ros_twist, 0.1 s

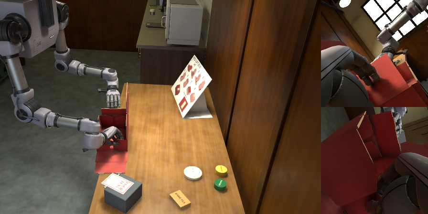R 471 -113 834, 50 42 -76, -24 91 35, 0, tips 15 39 123, 21 51 125, 5 53 124, -12 56 121, -28 49 109. L 360 111 882, 23 -66 -72, -23 68 -70, 50, tips 15 -14 124, 23 -78 125, 5 -81 126, -14 -81 122, -35 -81 109. Base. Camera 878 -1340 1763, -14 86 -49, 98 18 5

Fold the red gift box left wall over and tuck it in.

right_twist: {linear: {x: 0.000, y: 0.000, z: 0.000}, angular: {x: 0.00, y: 0.00, z: 0.00}}
right_gripper: {position: 0.000}
right_thumb: {thumb_x: 0.000, thumb_y: 0.000, thumb_z: 0.000}
right_index: {index_x: -0.010, index_y: -0.009, index_z: -0.010}
right_middle: {middle_x: 0.000, middle_y: 0.000, middle_z: 0.000}
right_ring: {ring_x: 0.004, ring_y: -0.001, ring_z: 0.010}
right_little: {little_x: 0.000, little_y: 0.000, little_z: 0.000}
left_twist: {linear: {x: 0.042, y: -0.042, z: -0.038}, angular: {x: 0.10, y: 0.00, z: -0.14}}
left_gripper: {position: 0.052}
left_thumb: {thumb_x: 0.000, thumb_y: 0.000, thumb_z: 0.000}
left_index: {index_x: 0.000, index_y: -0.010, index_z: 0.001}
left_middle: {middle_x: 0.000, middle_y: 0.000, middle_z: 0.000}
left_ring: {ring_x: 0.000, ring_y: 0.000, ring_z: 0.000}
left_little: {little_x: 0.000, little_y: 0.000, little_z: 0.000}
cmd_vel: {linear: {x: 0.000, y: 0.000}, angular: {z: 0.00}}
